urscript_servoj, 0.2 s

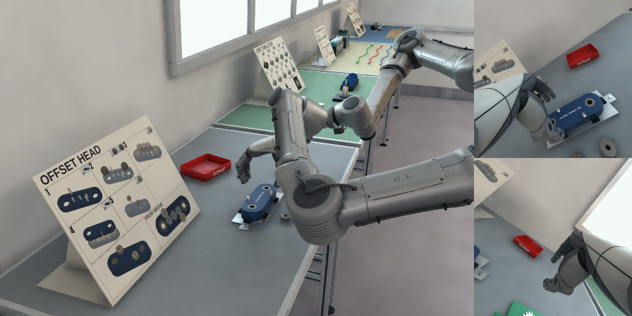R joints 71 78 -105 128 -9 -66 119, 633 -299 113, 49 -5 -87, 87 -9 49, 23, tips 14 23 134, 16 78 135, 7 47 80, -11 44 71. L joints 64 25 -47 96 -147 91 -116, 645 -42 103, 5 -6 -100, -100 3 -5, 69, tips 12 -8 134, 25 -94 135, 6 -94 135, -11 -94 131. Torso joints 713. Base. Camera 349 1083 654, 29 -88 -39, -95 -31 1
servoj([1.2371, 1.3589, -1.8335, 2.2304, -0.1608, -1.1494, 2.0783]) # right
rq_move(198) # right
set_thumb([0.014, 0.023, 0.134]) # right
set_index([0.016, 0.078, 0.135]) # right
set_middle([0.007, 0.047, 0.080]) # right
set_ring([-0.011, 0.044, 0.071]) # right
servoj([1.1160, 0.4417, -0.8272, 1.6759, -2.5672, 1.5912, -2.0320]) # left
rq_move(84) # left
set_thumb([0.012, -0.008, 0.134]) # left
set_index([0.025, -0.094, 0.135]) # left
set_middle([0.006, -0.094, 0.135]) # left
set_ring([-0.011, -0.094, 0.131]) # left
set_torso([0.713])
set_base([0.000, 0.000, 0.0000])

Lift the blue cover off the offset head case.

servoj([1.2358, 1.3568, -1.8337, 2.2306, -0.1628, -1.1511, 2.0793]) # right
servoj([1.1339, 0.3693, -0.8845, 1.5312, -2.5798, 1.5365, -2.0804]) # left
set_torso([0.715])
